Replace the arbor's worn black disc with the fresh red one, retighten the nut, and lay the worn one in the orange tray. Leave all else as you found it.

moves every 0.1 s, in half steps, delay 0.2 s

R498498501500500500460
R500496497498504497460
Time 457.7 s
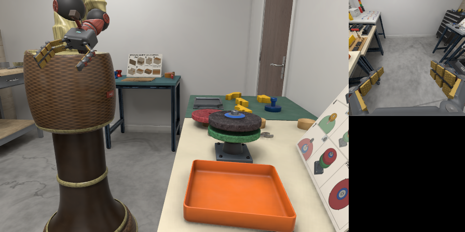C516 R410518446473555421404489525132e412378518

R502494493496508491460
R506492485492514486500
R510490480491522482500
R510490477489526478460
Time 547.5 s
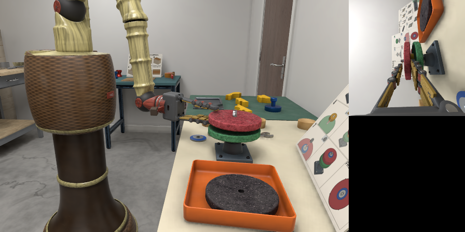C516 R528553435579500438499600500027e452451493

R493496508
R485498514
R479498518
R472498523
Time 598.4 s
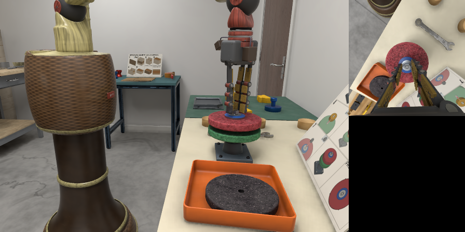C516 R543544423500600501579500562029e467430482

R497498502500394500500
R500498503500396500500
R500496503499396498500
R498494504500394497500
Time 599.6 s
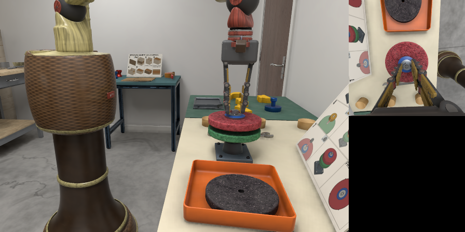C516 R543544423500600500400500508029e467430482

hold
R498496504500500500481
hold
hold
hold
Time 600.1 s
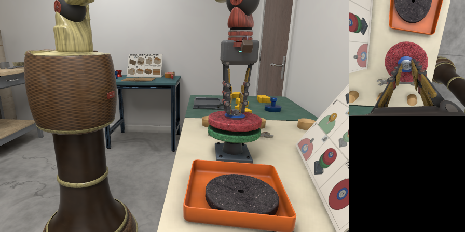C516 R543544423500600500400500498029e467430482

hold
hold
hold
hold
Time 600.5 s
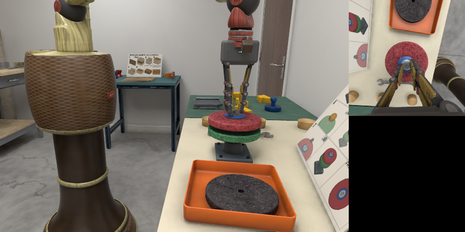C516 R543544423500600500400500498019e467430482

hold
hold
R497496502500508500500
R497496502500544500500
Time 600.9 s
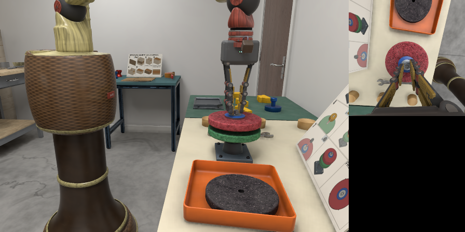C516 R543544423500600500400500498019e467430482

R497496502500584500500
R497496502498602501500
R497496502498606501500
R497496502498606501500
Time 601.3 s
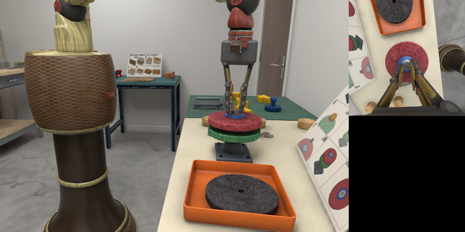C516 R543544423500600501409500540018e467430482

R495496504498606501500
R495496504500606503500
R495496504501606502500
R495496504500604500500
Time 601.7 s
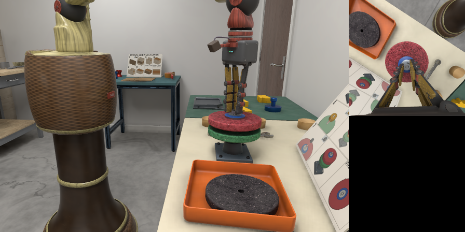C516 R543544423500600500476500597018e467430482

R495496504498604501500
R495496504500606503500
R496496505501606502500
R496496505500606500500
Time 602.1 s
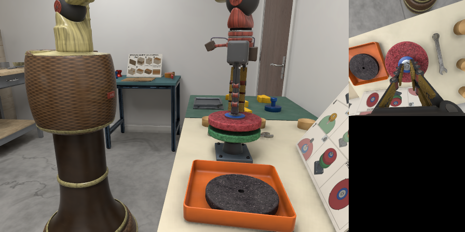C516 R543544423500600500544500590018e467429482

R496496505498606501500
R496496505500606503500
R496496505501604502500
R496496505500604500500
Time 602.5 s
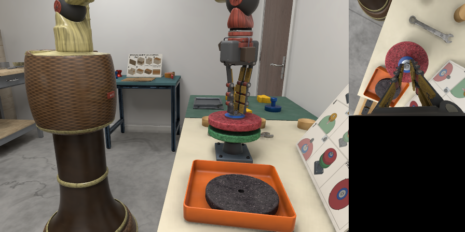C516 R543544423500600500595500530018e467429482

R496496505498606501500
R496496505500606503500
R496496505501606502500
R496496505500606500500
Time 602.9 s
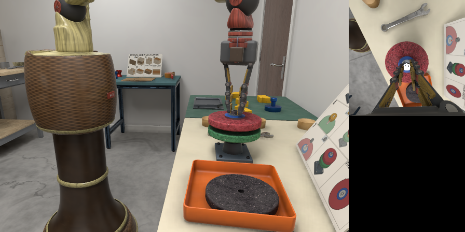C516 R543544423500600500588500452018e467429482

R498496504500606500500
R498496504498604501500
R498496504500604503500
R498496504501606502500
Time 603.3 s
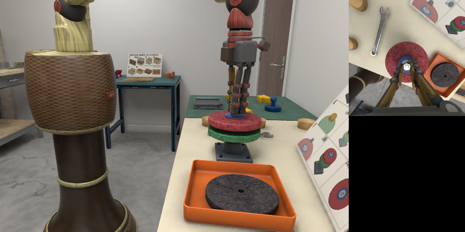C516 R543544423501600500526500404018e467429482

R498496504500600500500
R498496504500562500500
hold
hold
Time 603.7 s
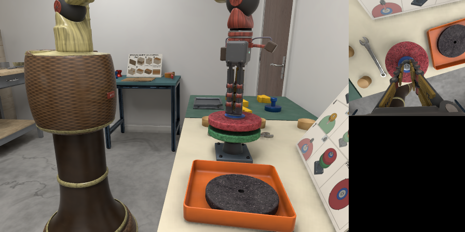C516 R543544423500600501454501411018e467430481

hold
R498494504500500500510
hold
hold
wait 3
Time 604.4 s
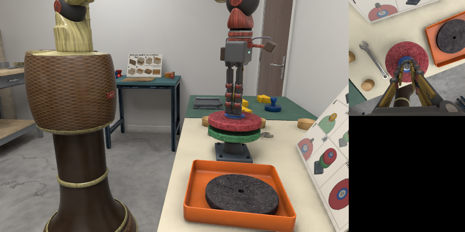C516 R543544423500600501451501413019e467430481

hold
hold
R498496501500476500500
R498496504499434498500
